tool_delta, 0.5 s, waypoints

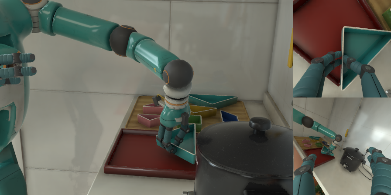R -234 183 671, 87 7 48, 46 -42 -78, 126, tips 0 -75 146, 12 74 147, -12 74 147. L 81 460 943, 1 96 29, 78 -19 59, 0, tips 0 8 145, 12 -7 146, -12 -8 146. Base. Camera 521, 0 32 95, 100 -1 0

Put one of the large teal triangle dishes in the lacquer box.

R500500500500500500500 L491497522500500500500t500471481i500523487m500525487 B500500500
